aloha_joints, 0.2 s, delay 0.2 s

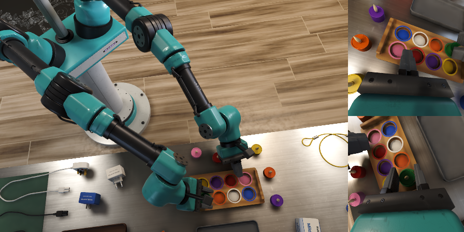R joints -6 77 34 14 32 133, 952 -94 42, 59 44 -68, 60 -80 0, 37. L joints -9 81 34 12 19 141, 972 47 35, 72 -40 -57, -49 -87 0, 0. Camera 977 -192 864, -34 26 -90, 71 70 -7
[-0.157, 1.407, 0.587, 0.211, 0.325, 2.462, 0.00, -0.104, 1.348, 0.594, 0.237, 0.557, 2.325, 0.39]

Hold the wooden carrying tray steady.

[-0.156, 1.412, 0.582, 0.207, 0.330, 2.465, 0.00, -0.102, 1.354, 0.593, 0.241, 0.552, 2.319, 0.33]
